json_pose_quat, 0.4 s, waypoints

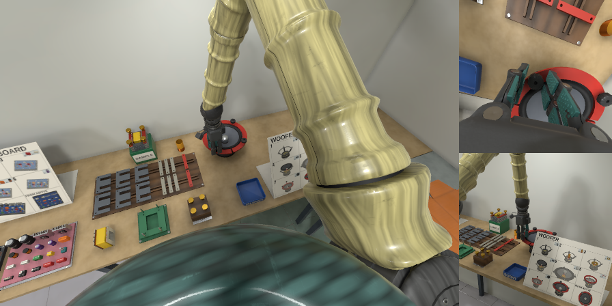R 703 -154 131, 1 0 -100, 100 3 1, 36. Base. Head -19 52. Camera 121 -25 846, 58 -20 -79, -33 -94 0
{"arm": {"position": [0.703, -0.154, 0.131], "rotation": [0.002, 0.697, 0.717, 0.003], "gripper": 0.036}, "base": [0.000, 0.000, 0.000], "head": [-0.334, 0.908]}

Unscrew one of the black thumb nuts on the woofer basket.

{"arm": {"rotation": [0.003, 0.482, 0.876, 0.001], "gripper": 0.020}}
